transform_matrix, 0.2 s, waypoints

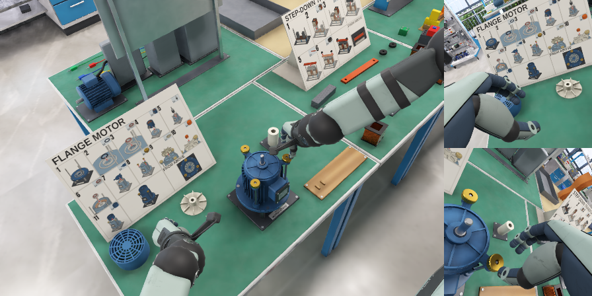R 532 -147 210, 2 3 -100, 84 -55 0, 31, tips 12 18 104, 20 61 105, 5 61 105, -8 34 55. L 539 202 204, 16 -39 -91, -94 -33 -2, 38, tips 13 -14 104, 20 -65 106, 5 -65 106, -8 -34 56. Base. Camera 179 297 902, 53 -35 -77, -64 -76 -10
right matrix: 0.546 0.837 0.024 0.532 0.837 -0.547 0.028 -0.147 0.037 0.005 -0.999 0.210; gripper: 0.031; thumb: 0.012 0.018 0.104; index: 0.020 0.061 0.105; middle: 0.005 0.061 0.105; ring: -0.008 0.034 0.055
left matrix: 0.288 -0.944 0.158 0.539 -0.861 -0.328 -0.390 0.202 0.420 -0.024 -0.907 0.204; gripper: 0.038; thumb: 0.013 -0.014 0.104; index: 0.020 -0.065 0.106; middle: 0.005 -0.065 0.106; ring: -0.008 -0.034 0.056
base: 0.000 0.000 0.000

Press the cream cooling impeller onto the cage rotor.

right matrix: 0.512 0.856 0.073 0.540 0.846 -0.517 0.132 -0.183 0.150 -0.006 -0.989 0.227; gripper: 0.030; index: 0.020 0.060 0.105; middle: 0.005 0.061 0.106
left matrix: 0.177 -0.980 0.092 0.584 -0.938 -0.197 -0.287 0.171 0.299 -0.035 -0.953 0.171
